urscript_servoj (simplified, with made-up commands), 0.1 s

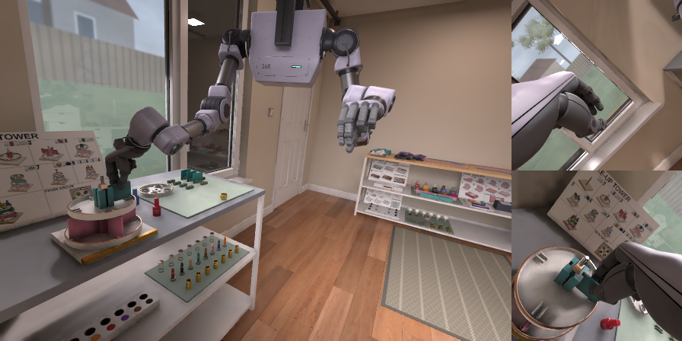R joints 31 -3 49 -43 -89 104, 550 -355 148, -1 -6 -100, -14 -99 6, 0, tips 15 40 124, 21 54 125, 5 52 125, -12 43 56, -28 40 51. L joints -7 17 128 30 -49 -20, 505 257 336, 56 -10 -82, -73 42 -54, 15, tips 15 -32 125, 22 -62 125, 5 -62 126, -11 -40 66, -27 -38 59. Torso joints 667. Base. Camera 1074 212 390, -93 -27 -24, -29 95 8
right: servoj([0.5446, -0.0581, 0.8481, -0.7431, -1.5512, 1.8165])
right: rq_move(255)
right: set_thumb([0.015, 0.040, 0.124])
right: set_index([0.021, 0.054, 0.125])
right: set_middle([0.005, 0.052, 0.125])
right: set_ring([-0.012, 0.043, 0.056])
right: set_little([-0.028, 0.040, 0.051])
left: servoj([-0.1296, 0.2887, 2.2333, 0.5203, -0.8535, -0.3524])
left: rq_move(216)
left: set_thumb([0.015, -0.032, 0.125])
left: set_index([0.022, -0.062, 0.125])
left: set_middle([0.005, -0.062, 0.126])
left: set_ring([-0.011, -0.040, 0.066])
left: set_little([-0.027, -0.038, 0.059])
set_torso([0.667])
set_base([0.000, 0.000, 0.0000])

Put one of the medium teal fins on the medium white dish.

right: servoj([0.5465, -0.0557, 0.8238, -0.7418, -1.5322, 1.8316])
right: set_thumb([0.018, 0.067, 0.111])
right: set_index([0.020, 0.038, 0.118])
right: set_middle([0.005, 0.038, 0.117])
right: set_little([-0.027, 0.040, 0.052])
left: set_ring([-0.012, -0.041, 0.065])
set_base([0.000, 0.000, 0.0001])
